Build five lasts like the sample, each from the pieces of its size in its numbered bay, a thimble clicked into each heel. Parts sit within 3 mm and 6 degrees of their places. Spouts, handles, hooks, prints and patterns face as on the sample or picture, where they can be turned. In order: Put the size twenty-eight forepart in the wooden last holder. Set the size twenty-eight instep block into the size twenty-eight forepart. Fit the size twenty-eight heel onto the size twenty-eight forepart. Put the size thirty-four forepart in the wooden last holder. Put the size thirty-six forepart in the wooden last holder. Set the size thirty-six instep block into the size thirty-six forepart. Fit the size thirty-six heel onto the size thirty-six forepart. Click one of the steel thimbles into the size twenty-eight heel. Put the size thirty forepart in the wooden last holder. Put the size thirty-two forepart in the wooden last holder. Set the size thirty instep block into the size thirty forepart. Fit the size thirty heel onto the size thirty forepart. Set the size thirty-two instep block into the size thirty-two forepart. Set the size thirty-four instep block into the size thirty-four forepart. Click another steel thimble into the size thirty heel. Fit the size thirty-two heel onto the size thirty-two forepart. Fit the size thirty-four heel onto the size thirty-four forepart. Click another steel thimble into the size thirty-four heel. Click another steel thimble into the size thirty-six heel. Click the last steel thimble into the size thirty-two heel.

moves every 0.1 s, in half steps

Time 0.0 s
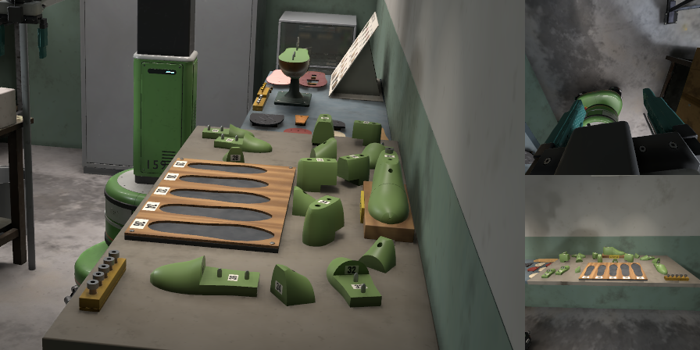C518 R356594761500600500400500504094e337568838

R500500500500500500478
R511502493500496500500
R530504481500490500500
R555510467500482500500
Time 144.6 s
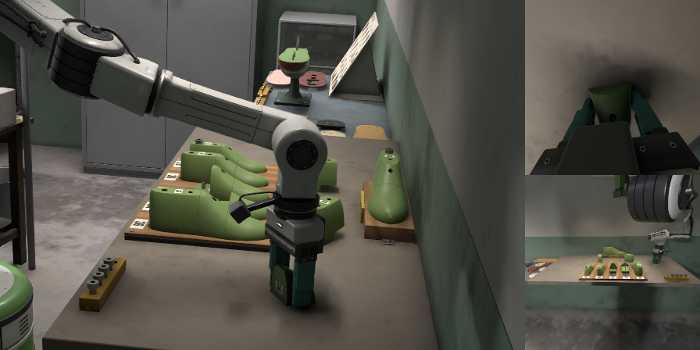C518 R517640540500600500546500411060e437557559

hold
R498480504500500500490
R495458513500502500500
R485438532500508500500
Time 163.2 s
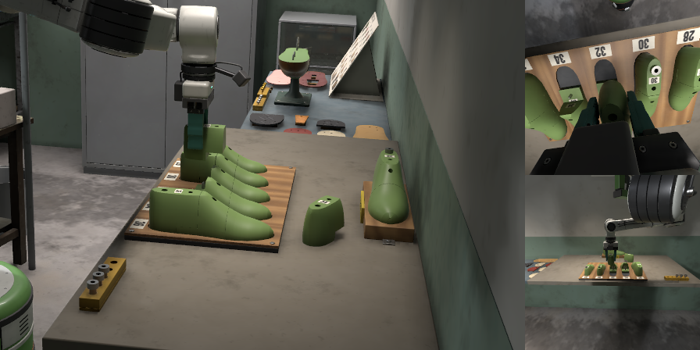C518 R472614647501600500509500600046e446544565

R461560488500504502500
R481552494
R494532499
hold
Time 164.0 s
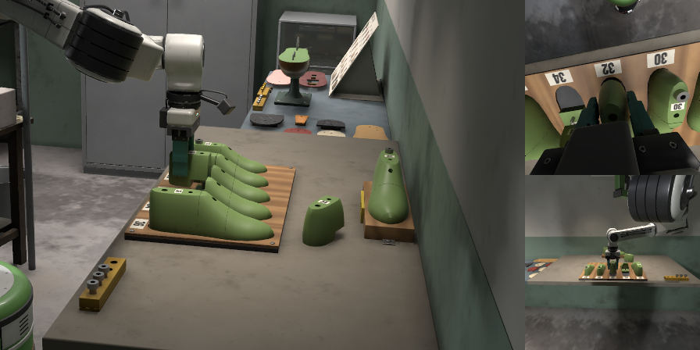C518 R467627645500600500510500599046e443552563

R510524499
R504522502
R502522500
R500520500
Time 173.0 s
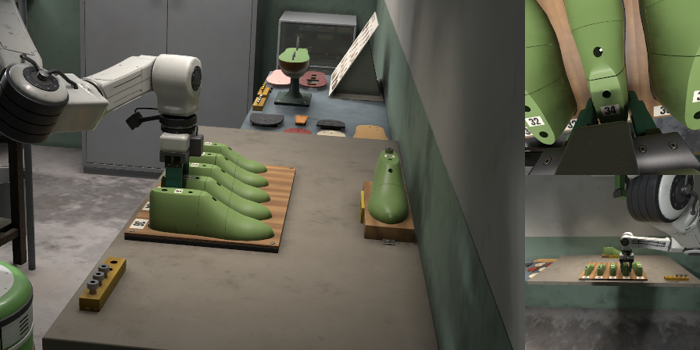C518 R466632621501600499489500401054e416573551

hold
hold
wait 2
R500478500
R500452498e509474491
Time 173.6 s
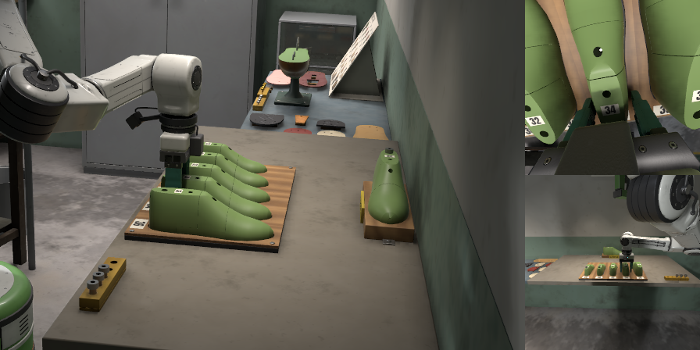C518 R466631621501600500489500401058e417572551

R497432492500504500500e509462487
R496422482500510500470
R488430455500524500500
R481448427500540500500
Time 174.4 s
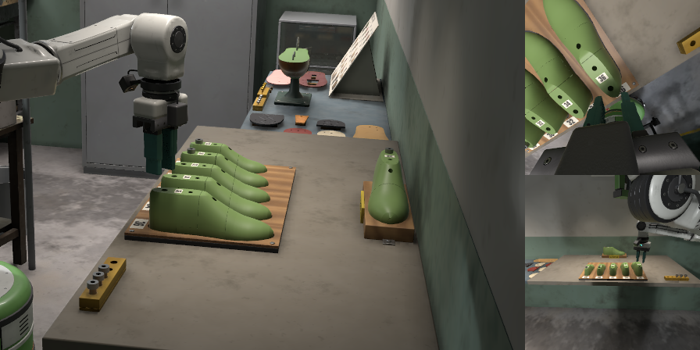C518 R460612596501600499444500417028e397559538

R474510394500558500500e406498483
R474512394500558500500e409506491
R474512394500558500500
R474514396500556500500
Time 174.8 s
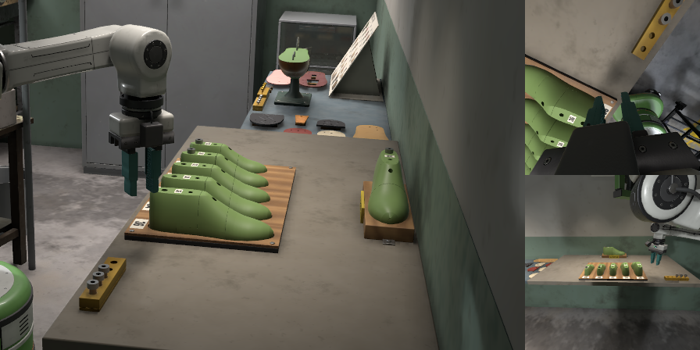C518 R455614573500600500414500449028e377559535

R474516396500556500500
R474518396500556500500
R474522400500556500500e453510509
R475528406500552500500e461508508
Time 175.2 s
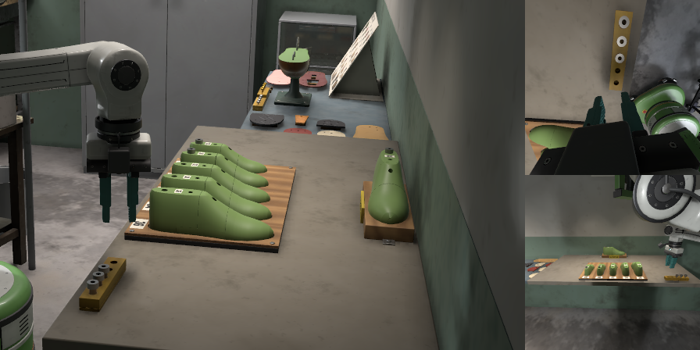C518 R449618551500600500401500488028e364562537

R481534427498540500500
R487534453498526500500
R494520476500514500500
R497506492
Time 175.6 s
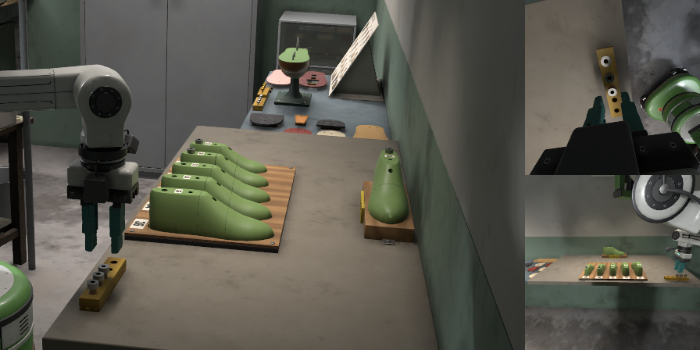C518 R446625539500600500401500511028e360565538

hold
hold
hold
hold
R502498502
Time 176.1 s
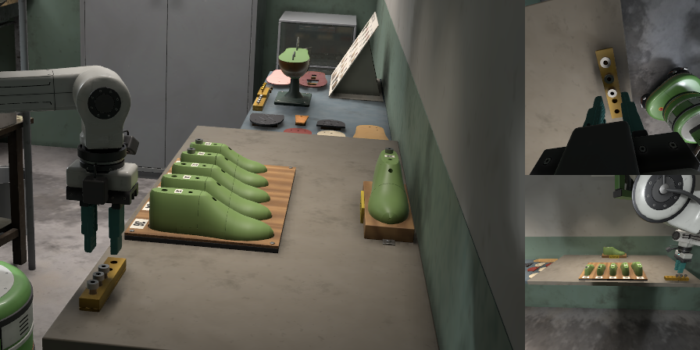C518 R446625539500600500401500511028e360565538

hold
hold
hold
R500516500
R500530500
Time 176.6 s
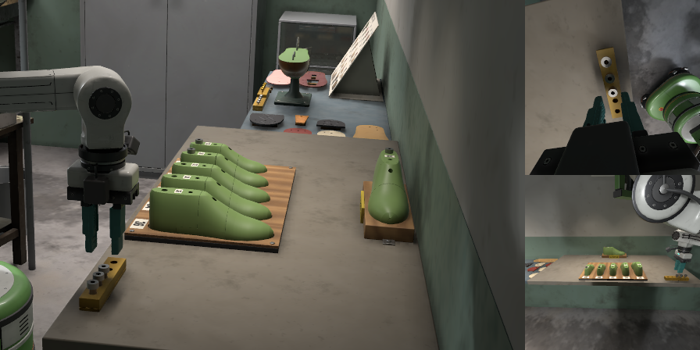C518 R446626539500600500401500511028e360566539

R500534500
R498528500498500500472
R500520500
R500512500500500500500
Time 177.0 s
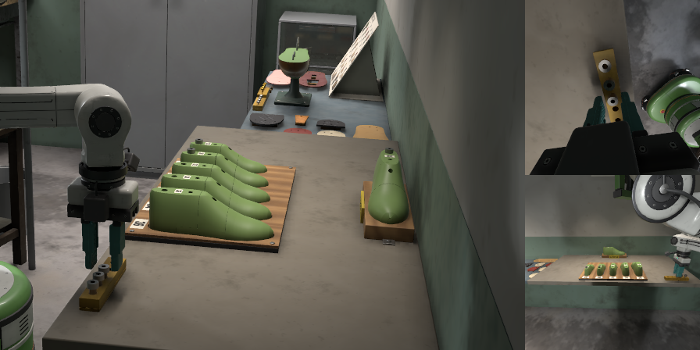C518 R446632539500600500401500511028e360569540

hold
hold
hold
hold
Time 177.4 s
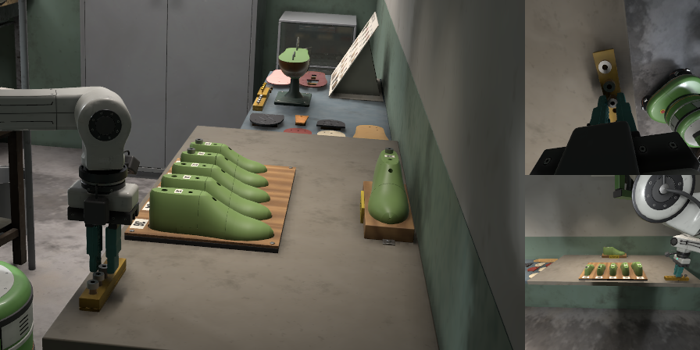C518 R446633539500600500401500511016e360570540

hold
hold
R500500500
hold
hold
R500500500
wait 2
R500480500
R502458504e503476490
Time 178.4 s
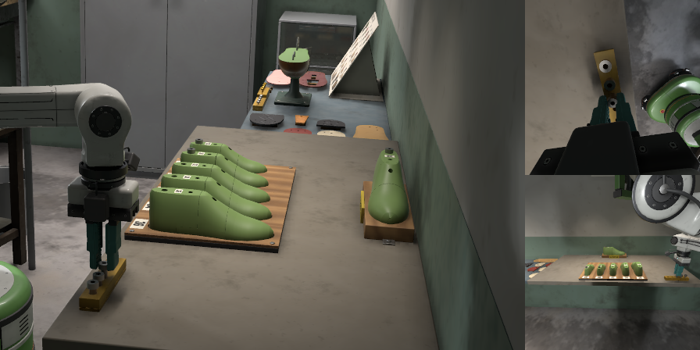C518 R446630539500600500401500511015e360569540

R514438519500496500500e515466485
R528432540500492500500e531468483
R538440561500488500500e547476485
R546452576500486502500e559484488
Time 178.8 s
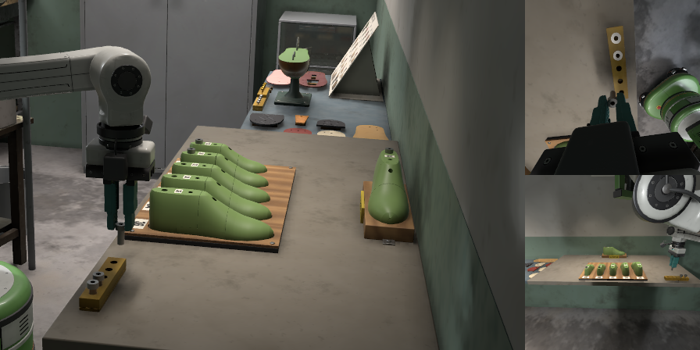C518 R453617549500600499400500504015e366563537

R548462586502484500500e567486491
R547472592502484500500
R541480594500484500500
R537484597500482500500
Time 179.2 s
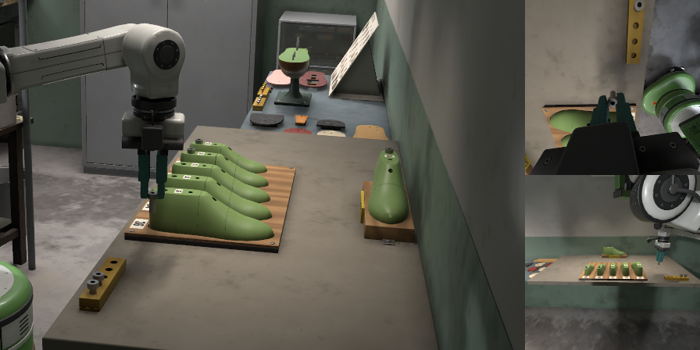C518 R462611568500600499400500492015e381561536

R530486600500482500500
R524488602500482500500e573478505
R518490605500482500500e575462503
R512490603502482500500e576476513
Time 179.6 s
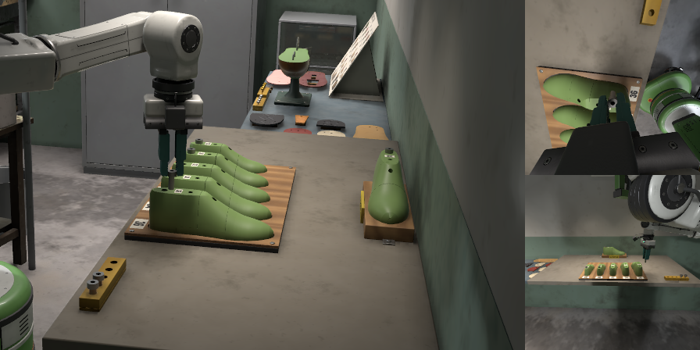C518 R467609590500600499402500478015e397557537

R506492604502482500500e572496521
R500494604500482500500e573504527
R492500603500482500500e569512531
R489508595500482500500e563514532
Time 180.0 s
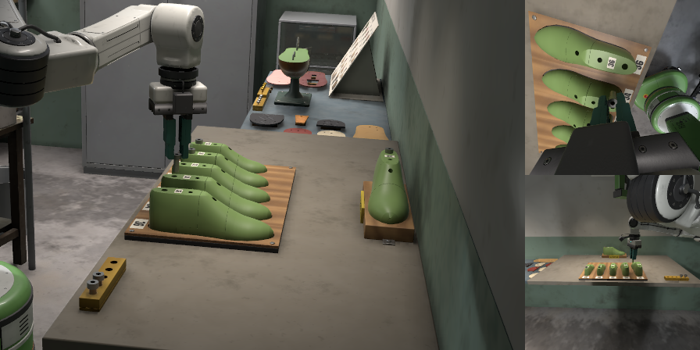C518 R466609613500600499406500465015e413558543

R489516575502486500500
R491522551502492500500
R492516525500496500500
hold
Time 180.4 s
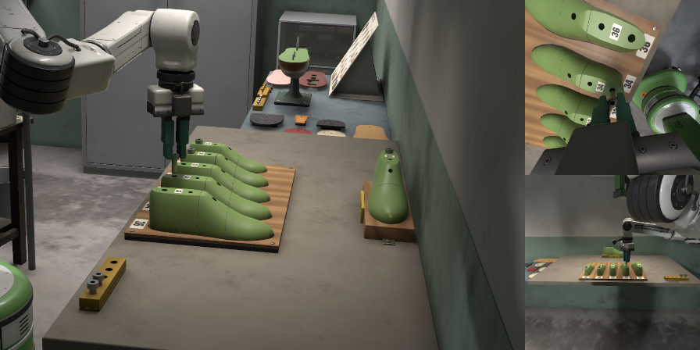C518 R464612622500600499408500460015e420561548

hold
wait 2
R500504500502500500500
R502510500
R500514500
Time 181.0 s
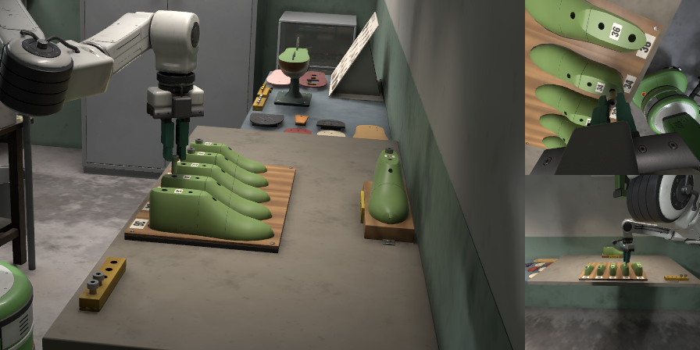C518 R464613622500600500408500460015e420562548

R500516500500500498500
R500522500
R500526500
R500526500
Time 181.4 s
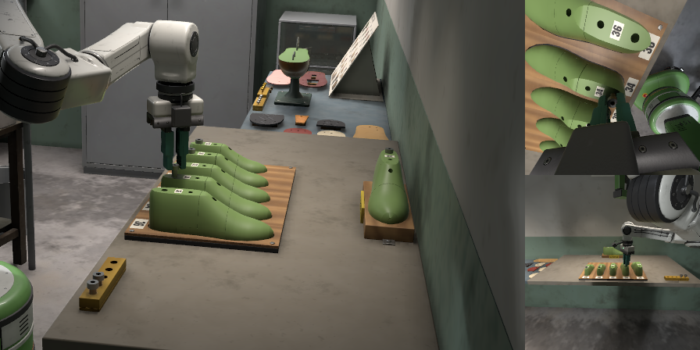C518 R464618622501600500408501460015e419565549

R500526500
R500528502
R500526502e496510502
R500528500e498508502
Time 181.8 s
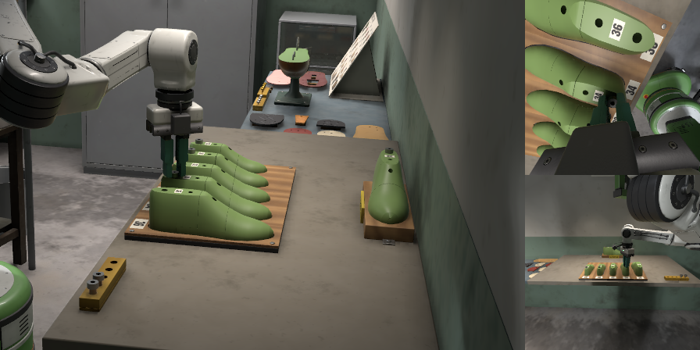C518 R464621622501600500408501460016e418566549

Re496508500
hold
hold
R500508500
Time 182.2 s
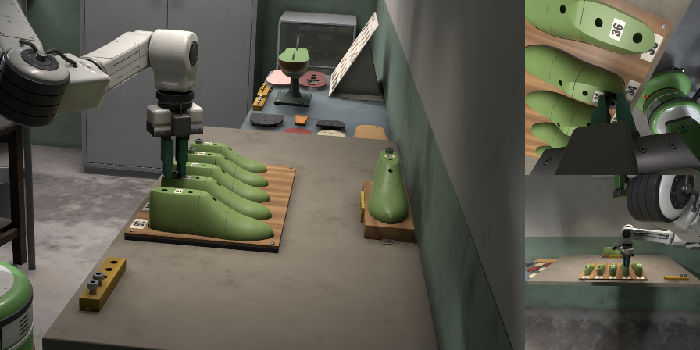C518 R464621622501600500408501460015e418566549

R502492500
R502490500
hold
hold
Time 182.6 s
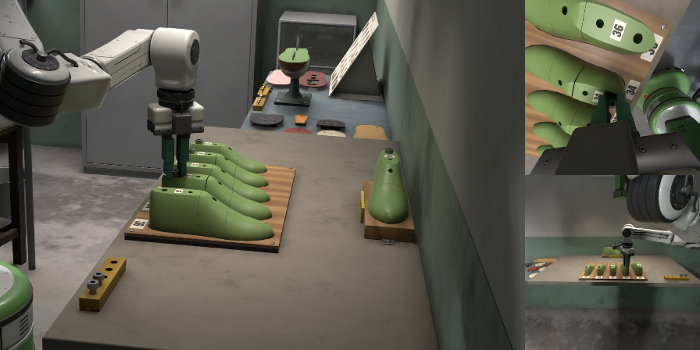C518 R465620621501600500408501460015e418566549

hold
R500502500500500500510
R500508500500500500509
hold
hold
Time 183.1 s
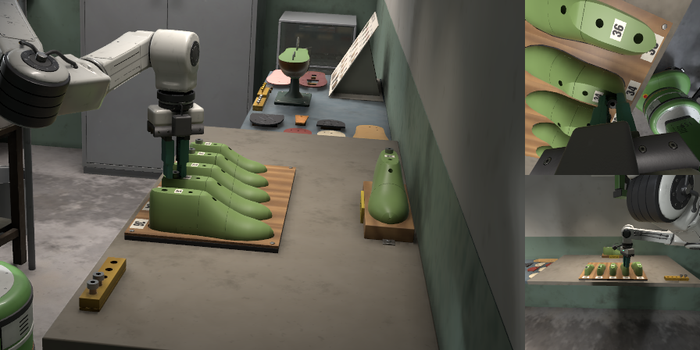C518 R465621621501600500408501460015e418566549

hold
hold
hold
hold
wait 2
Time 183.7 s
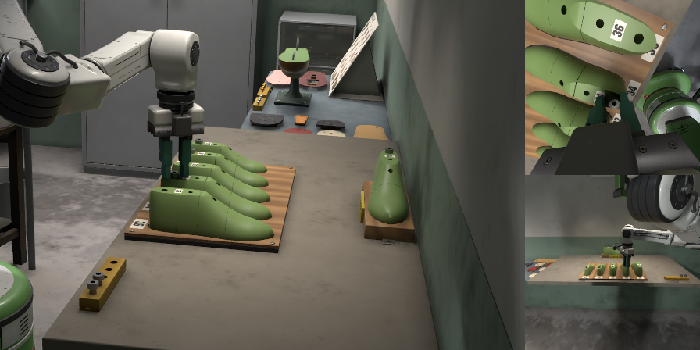C518 R465621621501600500408501460024e418566549

R498482496
R495462486500502500504
R490450461500508500500
R486452433500512500500e448464461
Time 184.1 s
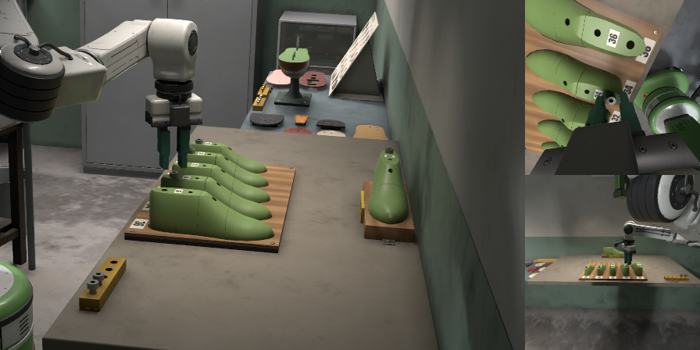C518 R464615618501600500407501462024e415563546

R482466413500514500500e425468455
R479482404500516500500e412478460
R476496400500516500500e404486467
R476502398500516500500
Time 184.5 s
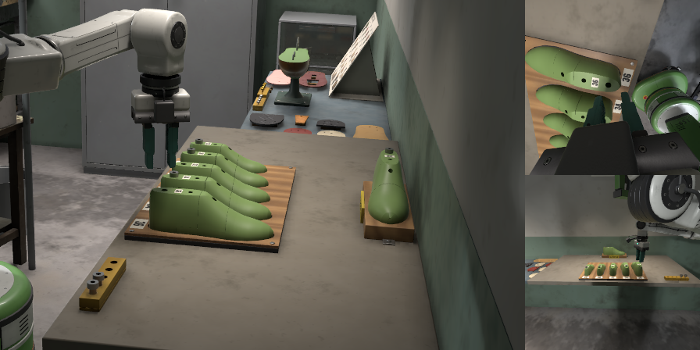C518 R460610598501600500404501473028e397558538

R478510398500518500500
R478512398498518502500
R476514398498516502500
R478514398500516500500e427492495
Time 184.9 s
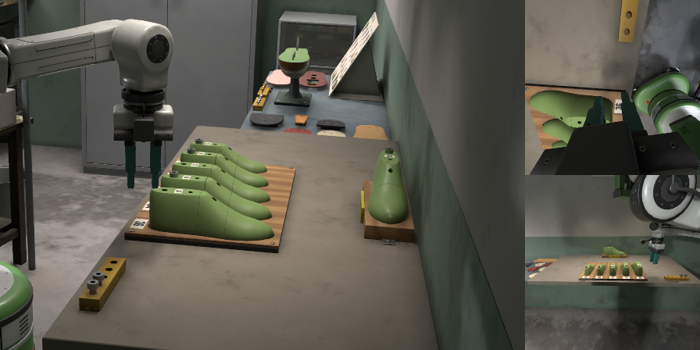C518 R455612576500600500401500485028e379557535

R478514398500518500500e436492498
R478514398498518500500e444496501
R478518400498516500500e448496503
R476520400500516500500e456498504
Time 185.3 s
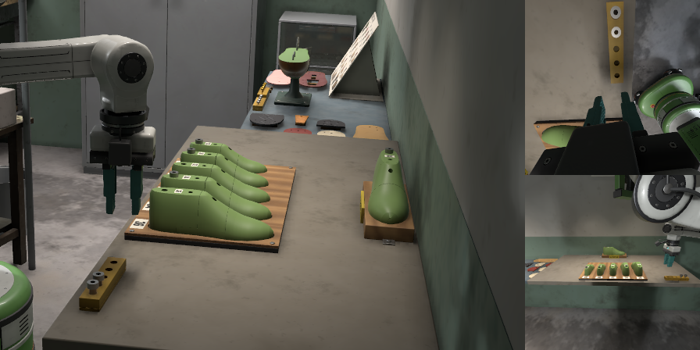C518 R450616554500600500400500498028e366556535

R476524402500516500500e464502505
R479528410498516500500e474504504
R485532431498512500500
R490532455500508500500
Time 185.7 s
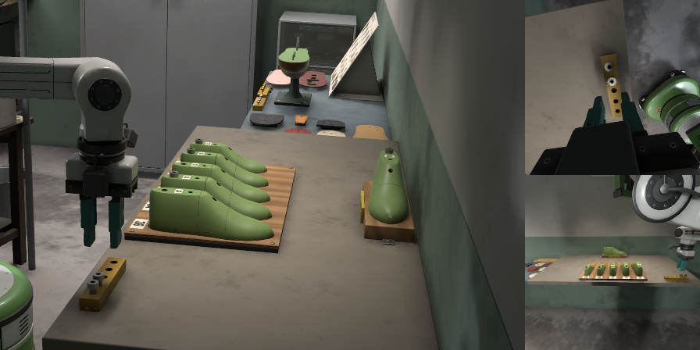C518 R446622535500600500400500509028e360557536

R494522478
hold
hold
hold
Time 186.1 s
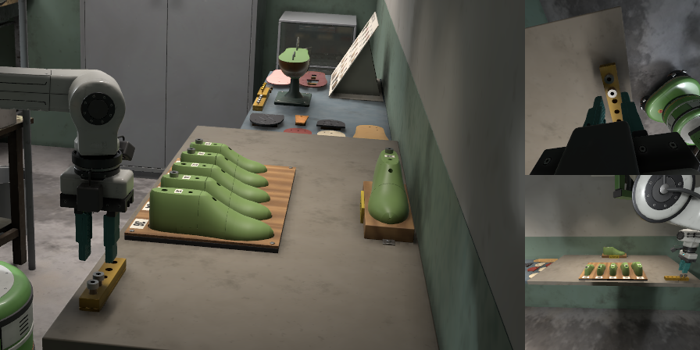C518 R445625532500600500401500511028e360558536

hold
hold
hold
R500498500
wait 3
R500514500
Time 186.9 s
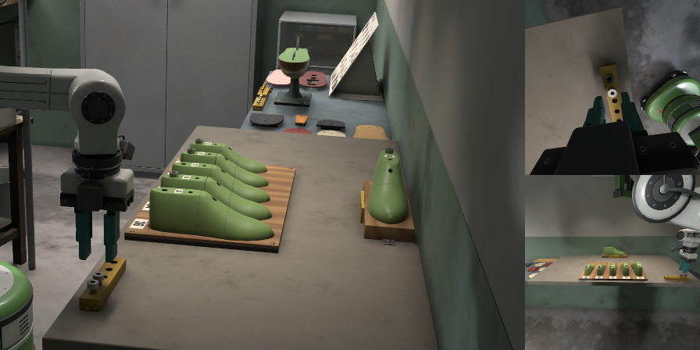C518 R446625532500600500401500510028e360558536

R500528500
R500534500
R500528500500500500472
R500520500
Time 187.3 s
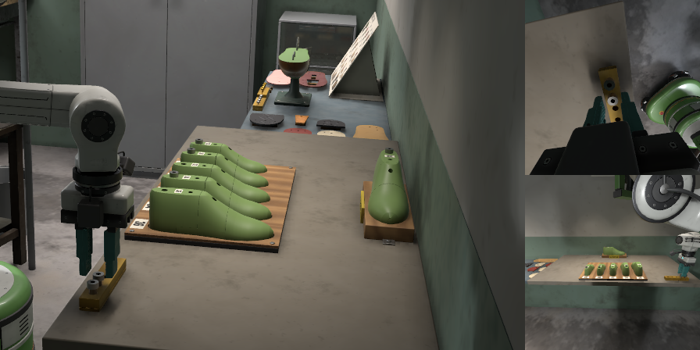C518 R446631532500600500401500510028e360562537

R500512500
hold
hold
hold
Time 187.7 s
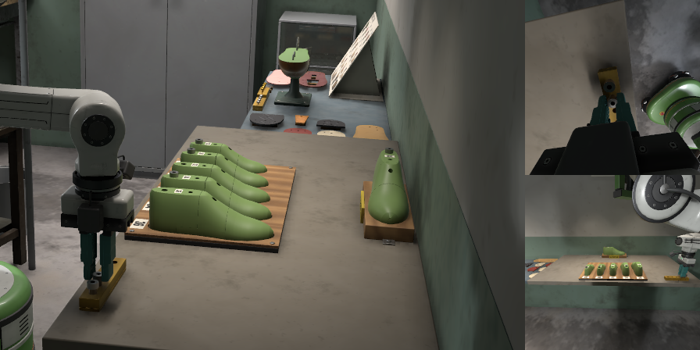C518 R446633532500600500401500510015e360563537

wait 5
R498502500
hold
hold
R500478502
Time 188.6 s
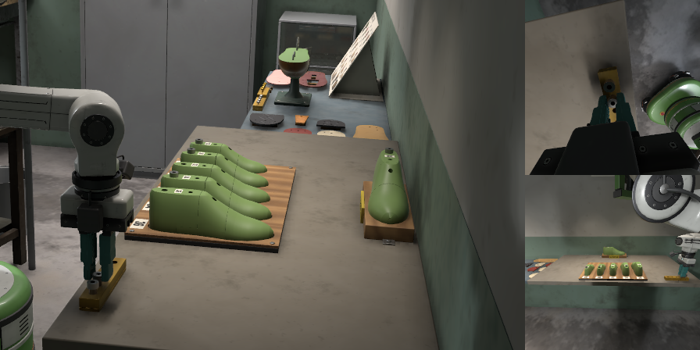C518 R445632532500600500401500510015e360563538

R505452506e503470490
R520432522500496500500e515458485
R536426545500494500500
R551434565500492500500
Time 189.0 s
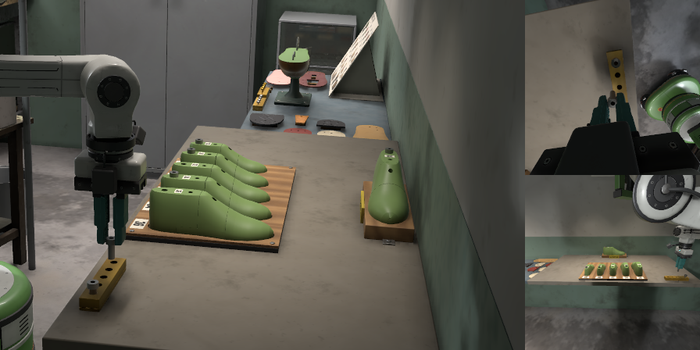C518 R451618539500600500400500508015e363556535

R556448581500490500500
R555462591500488500500e570486493
R550470598500488500500e572490497
R540476605500488500500e568498501
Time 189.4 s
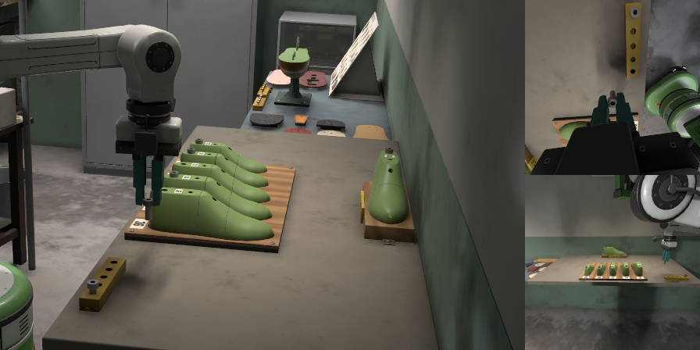C518 R462610558500600500400500499015e378553534

R533482609500488500500e567498504
R521486611500486500500
R509490612502486500500
R497494611502488500500
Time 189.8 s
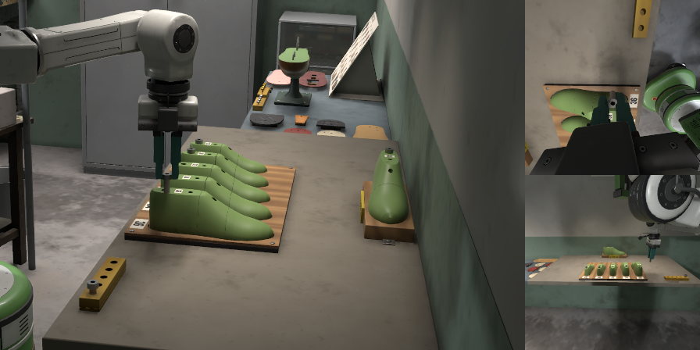C518 R465608582500600500401500489015e392554535

R488500606500488500500e554512515
R486512584500490500500e542514514
R487522555e525516512
R493516527502498500500
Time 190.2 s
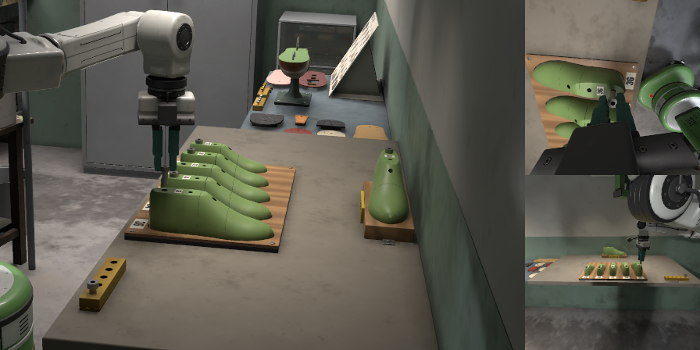C518 R462611598500600500401500484015e401557538

hold
R500500502
R500500500
hold
R500506498502500502500
